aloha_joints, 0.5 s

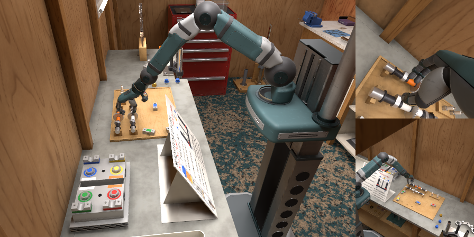R joints 19 52 93 -3 -12, 664 -205 122, -2 -13 -99, 99 -17 0, 32, tips 15 23 124, 24 69 125, 6 70 125. Torso joints 759. Base. Camera 533 873 846, -8 -81 -58, -100 9 2
[0.340, 0.911, 1.624, -0.052, -0.217, 0.33, 0.015, 0.023, 0.124, 0.024, 0.069, 0.125, 0.006, 0.070, 0.125, 0.759, 0.000, 0.000, 0.000]

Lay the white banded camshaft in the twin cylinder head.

[0.462, 0.985, 1.535, -0.046, -0.268, 0.35, 0.015, 0.023, 0.125, 0.024, 0.071, 0.125, 0.006, 0.071, 0.125, 0.759, 0.000, 0.000, 0.001]
